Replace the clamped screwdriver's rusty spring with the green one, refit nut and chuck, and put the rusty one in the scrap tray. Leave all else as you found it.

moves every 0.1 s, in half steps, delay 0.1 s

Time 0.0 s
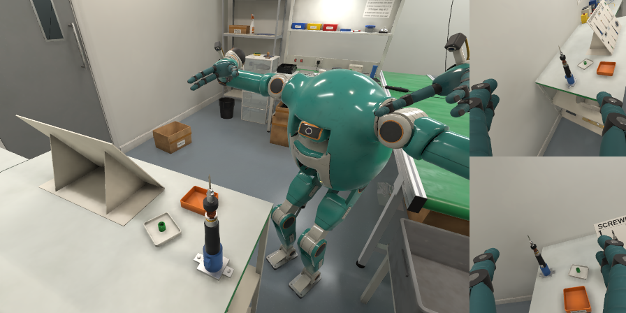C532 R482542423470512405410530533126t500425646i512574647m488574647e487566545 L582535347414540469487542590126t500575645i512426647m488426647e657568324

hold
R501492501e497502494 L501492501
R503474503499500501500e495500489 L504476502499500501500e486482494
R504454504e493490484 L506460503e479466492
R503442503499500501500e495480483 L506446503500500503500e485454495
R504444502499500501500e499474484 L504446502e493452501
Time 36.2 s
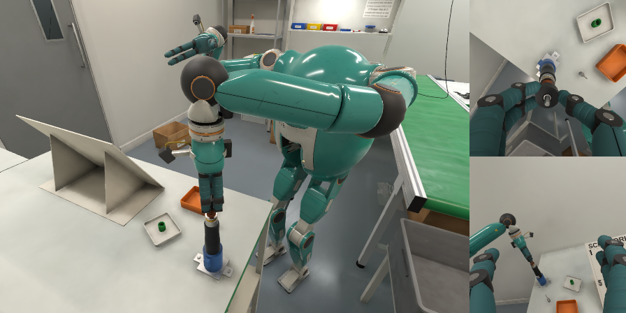C532 R466524426473513405409530530126t500425646i512574647m488574647e471560542 L487580336501600500472500596021t500521645i512483646m488482646e561535343

L501498501500392500500i500508498
L501500501500392500500
L501500501500392500500
L501500501500392500500
L500500503500390500500
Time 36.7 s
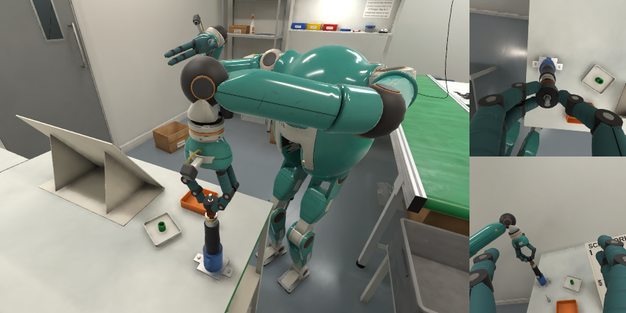C532 R467524426473513405409530530126t500425646i512574647m488574647e471560542 L487580335501600500404501528021t500520645i512484646m488482646e561535343

L500500503501390501500
L500500503501392501500
L500500503500392500500
L500500503500392500500
L500500503500392500500e499510501
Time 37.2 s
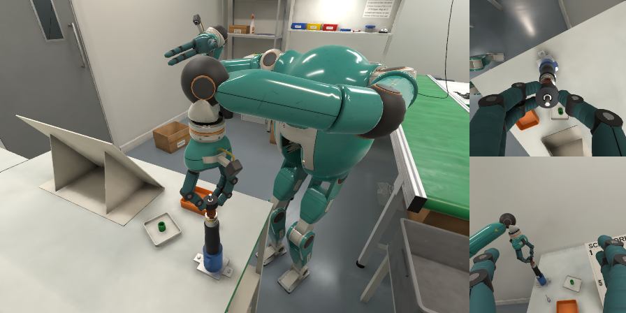C532 R467524426473513405409530530126t500425646i512574647m488574647e471560542 L488580335501600500426500433020t500520645i512484646m488482646e561535343

L500500503501392501500
L498500504501392501500
L499500501500392500500
L499500501500392500500
L499500501500390500500
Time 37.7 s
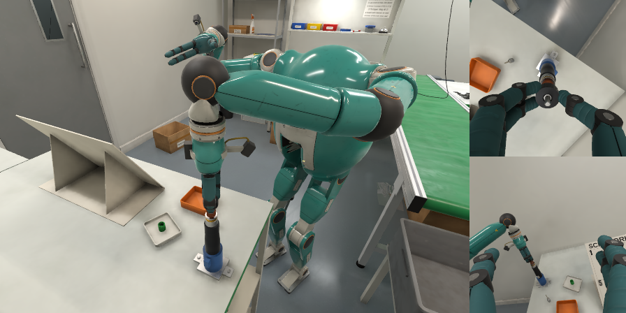C532 R467524426473513405409529530126t500425646i512574647m488574647e471560542 L488580336501600500516500401021t500521645i512484646m488482646e561536343

L499500501500390500500
L499500501499392501500
L499500501499392501500
L499500501501398501500
L499500499501436501500
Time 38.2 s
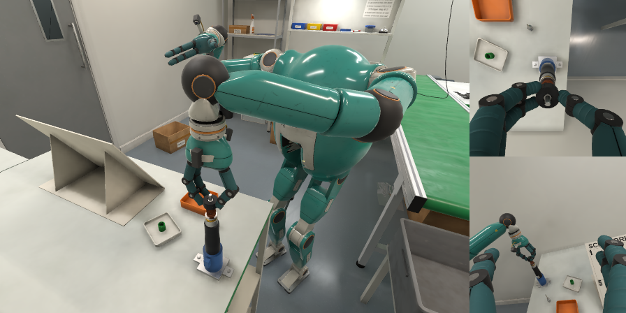C532 R467524426473513405409530530126t500425646i512574647m488574647e471560542 L488580336501600500592499461020t500521645i512484646m488482646e561537343

L499500499500476500500
hold
hold
L500500500500504500500t500493498i500504499m500505499
L500500500500510500500t500498500i500501500m500502500
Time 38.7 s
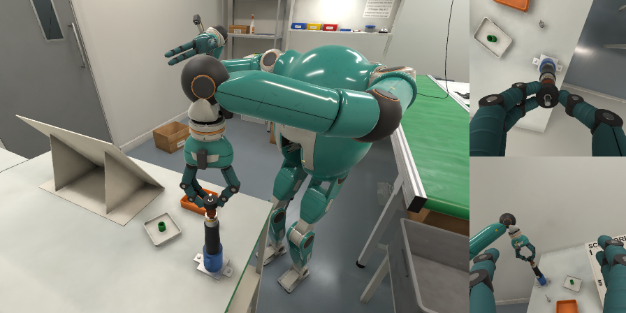C532 R467524426473513405409530530126t500425646i512574647m488574647e471560542 L487580336501600500598499479021t500521645i512484646m488482646e560537343

L500500500500522500500t500501500i500499500m500499500
L500500500500538500500t500502500i500498500m500498500
L500500500500566500500t500503500i500497500m500497500
L500500500500592500500t500504500i500496500m500496500
L500500500500606500500
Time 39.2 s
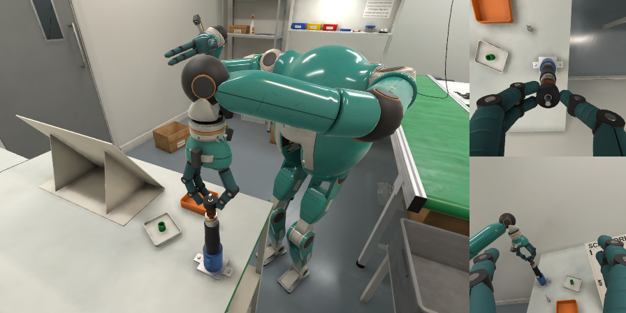C532 R467524426473513405409530530126t500425646i512574647m488574647e471560542 L487580336500600500582500443027t500524645i512481646m488479646e561537343

L500500500499608499500
L500500500499608499500i500496500m500498500
L500500500500610500500i500496500m500498500
L500502500500610500500
L500500500500608500500
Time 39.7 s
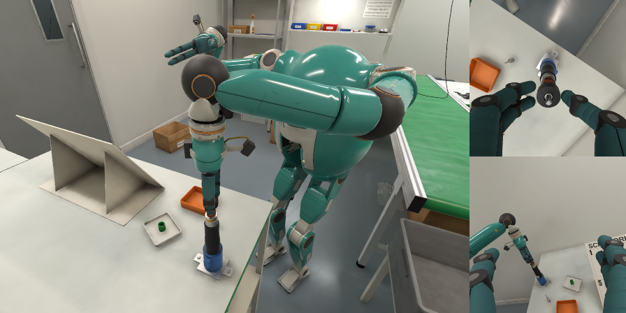C532 R467524426473513405409530530126t500425646i512574647m488574647e471560542 L488580336500600500495500400033t500527645i512476647m488476647e561536343

L500500500500608500500m500499500
L499500499500608500500
L500500500499610499500
L499500501499610499500
L500500500500608500500
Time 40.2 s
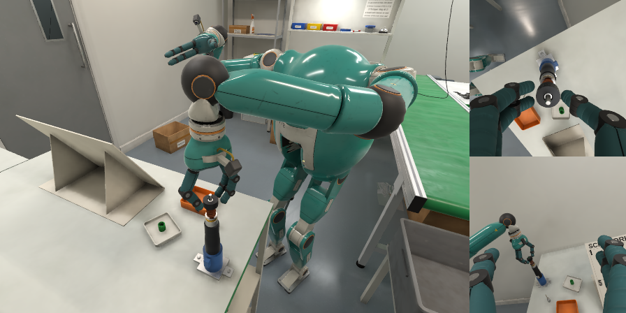C532 R467524426473513405409530530126t500425646i512574647m488574647e471560542 L488580336501600500413501451035t500527645i512475647m488475647e561535343

L500500500500608500500
L500500500500608500500
L500500500500610500500
L500500500500610500500
L500500500500608500500
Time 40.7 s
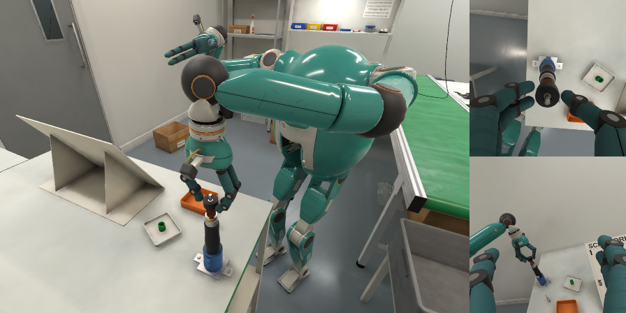C532 R467524426473513405409530530126t500425646i512574647m488574647e471560542 L487580336500600500412500548035t500527645i512475647m488475647e561534343

L500500500499608499500
L500500500499608499500
L500500500500608500500
L500500500500610500500
L500500500500610500500
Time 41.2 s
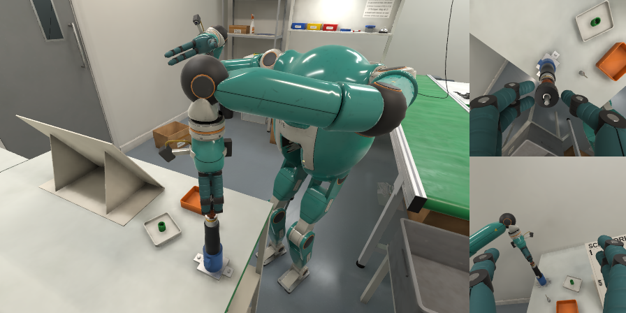C532 R467524426473513405409530530126t500425646i512574647m488574647e471560542 L487580336501600500494500600035t500527645i512475647m488475647e561534343

L500500500500608500500
L500500500500608500500
L500500500500608500500
L500500500500608500500
L500500500499602499500
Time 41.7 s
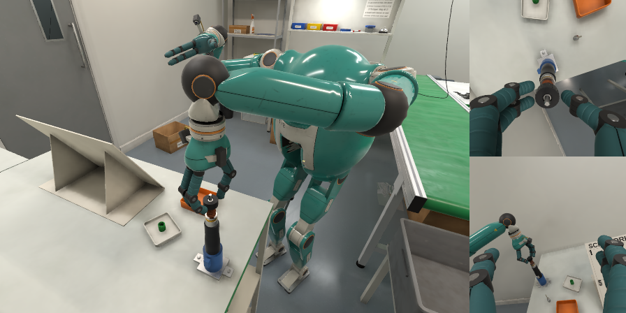C532 R467524426473513405409530530126t500425646i512574647m488574647e471560542 L487580336500600500581500558035t500527645i512475647m488475647e561534343

L500500500499564499500
L500500500500524500500
hold
hold
L500500500500498500500t500496500i500504500m500504500
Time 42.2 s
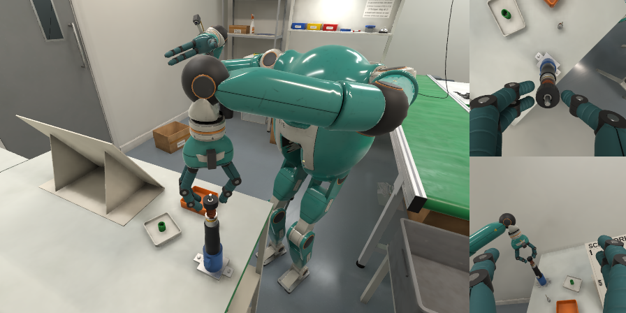C532 R467524426473513405409530530126t500425646i512574647m488574647e471560542 L487580336500600500597500523035t500527645i512475647m488475647e561533343

L500500500500496500500t500495500i500505500m500505500
L500500500500494500500t500495500m500505500
L500500500500494500500t500495500i500505500m500505500
L500500500500494500500t500500499i500505500m500505500
L500500500500490500500t500501500i500505500m500505500
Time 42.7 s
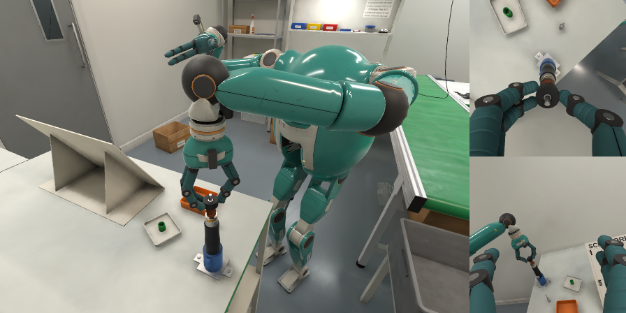C532 R467524426473513405409530530126t500425646i512574647m488574647e471560542 L488580336500600500596500527025t500522646i512480647m488480647e561533343

L499500499500480500500i500505500m500500499
L500500500500466500500i500501500m500501499
L500500500500438500500t500495498i500502499m500504498
L501500499500408500500t500491497i500505498m500508498
L501500499500394500500t500492498i500505498
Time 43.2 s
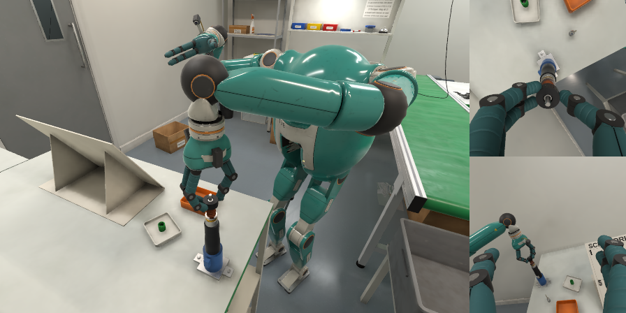C532 R467524426473513405409530530126t500425646i512574647m488574647e471560542 L487580336500600500580500560023t500522645i512484647m488481646e561533343

L501500499500392500500t500492498i500506498e500508500
L503498500501392501500t500492498i500507498m500508498
L503500500501392501500t500491497i500508497m500509497
L503500500500392500500t500490497i500509497m500510497
L501500501500392500500t500490496
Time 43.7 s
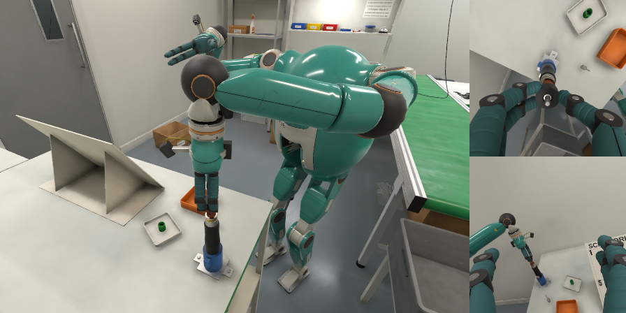C532 R466524426473513405409530530126t500425646i512574647m488574647e471560542 L487580336500600500492500600021t500521645i512484646m488482646e561534343

L501500501500392500500
L503500503501392501500
L503498503501392501500
L501498504503392500500
L501498504501392499500
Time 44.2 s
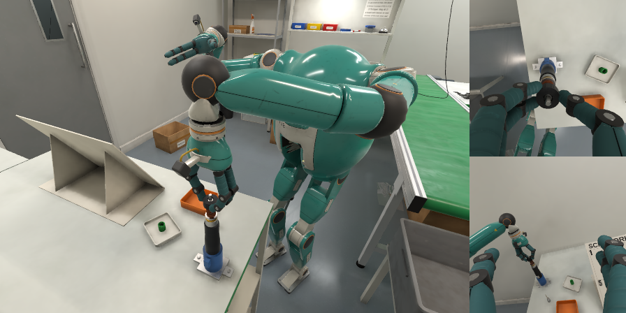C532 R467524426473513405409530530126t500425646i512574647m488574647e471560542 L487580335500600500412500547021t500521645i512485646m488483646e561535343

L500498506500392500500
L498500504500392500500
L498500504501392501500
L498498504501392501500
L498498504500392500500
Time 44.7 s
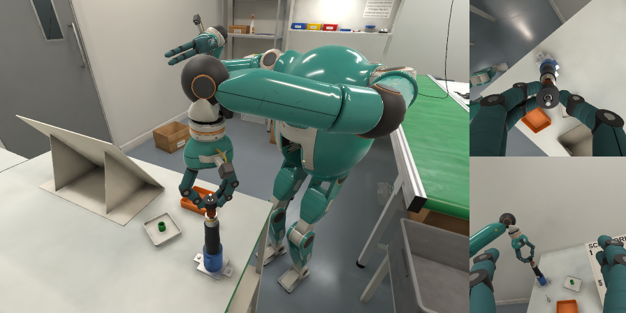C532 R467524426473513405409529530126t500425646i512574647m488574647e471560542 L488580335501600500413501450021t500522645i512485646m488483646e561535343

L497500503500392500500
L497500503499392501500
L497498503500392503500e499508501
L497500503500392503500
L497500500500392500500
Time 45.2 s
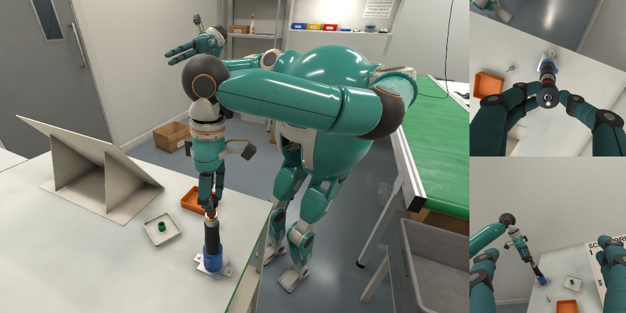C532 R467524426473513405409529530126t500425646i512574647m488574647e471560542 L488580336500600500496500400021t500522645i512485646m488483646e561536343

L497500500500392500500
L497500500500392500500
L497500500500392503500
L499500499499390501500
L499500499500398500500
